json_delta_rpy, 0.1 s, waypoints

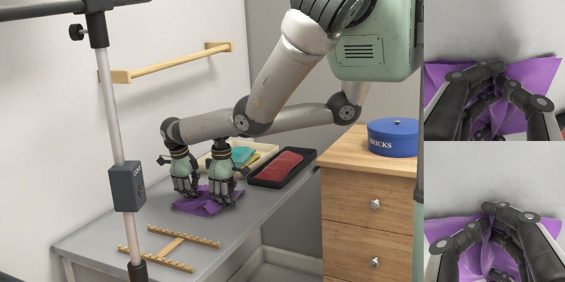R 491 19 778, 2 -1 -100, 0 100 -1, 1, tips 0 -14 144, 23 -7 143, 0 5 146, -23 -3 145. L 621 15 781, -1 -21 -98, 1 -98 21, 0, tips 0 10 144, 23 4 143, 0 -8 148, -23 6 144. Base. Camera -246 1092 1393, 55 -78 -31, -83 -55 -9

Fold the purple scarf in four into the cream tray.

{"right": {"position": {"x": 0.0, "y": 0.0, "z": 2.0}, "rotation": {"roll": -0.3, "pitch": 0.2, "yaw": -0.2}, "grip": 0.00, "thumb": {"thumb_x": 0.0, "thumb_y": 12.4, "thumb_z": -5.3}, "index": {"index_x": 0.0, "index_y": -0.4, "index_z": -0.7}, "middle": {"middle_x": 0.0, "middle_y": -8.0, "middle_z": -3.5}, "ring": {"ring_x": 0.0, "ring_y": -5.0, "ring_z": -2.6}}, "left": {"position": {"x": 0.0, "y": 0.0, "z": 4.0}, "thumb": {"thumb_x": 0.0, "thumb_y": -13.6, "thumb_z": -6.6}, "index": {"index_x": 0.0, "index_y": -0.6, "index_z": 0.2}, "middle": {"middle_x": 0.0, "middle_y": 11.7, "middle_z": -4.4}, "ring": {"ring_x": 0.0, "ring_y": 2.8, "ring_z": -0.6}}, "base": {"forward": 0.0, "left": 0.1, "turn_left": 0.0}}
